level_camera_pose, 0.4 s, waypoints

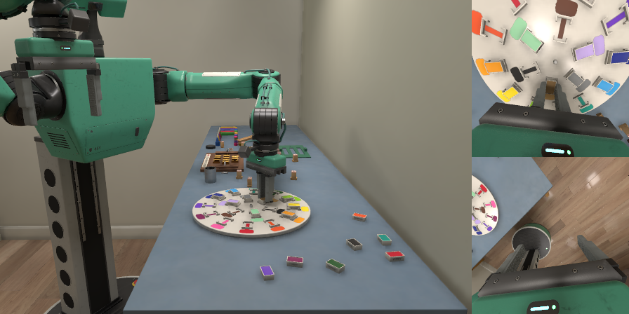R -293 77 606, 0 100 0, -53 0 -85, 110. L 77 353 922, 0 100 0, -63 0 78, 19. Base. Camera 387, 0 25 97, 100 1 0
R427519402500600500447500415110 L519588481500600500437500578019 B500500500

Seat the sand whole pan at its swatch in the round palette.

R427519401500600500447500415110 L519589480500600500437500578030
